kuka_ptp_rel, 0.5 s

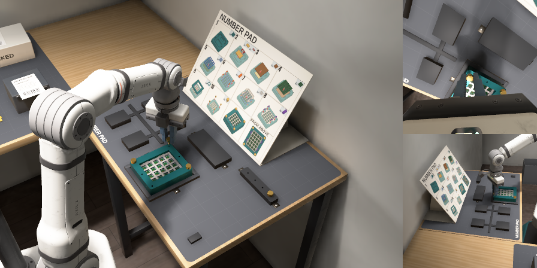R joints -39 9 106 0 65 -8, 408 286 65, -1 0 -100, 73 -68 0, 14. Torso joints 252. Camera 134 -634 985, 27 67 -69, 93 -38 0

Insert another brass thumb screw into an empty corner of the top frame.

PTP_REL {A1 0.02, A2 0.26, A3 1.18, A4 0.00, A5 -1.43, A6 -0.02}
GRIP(7.2)
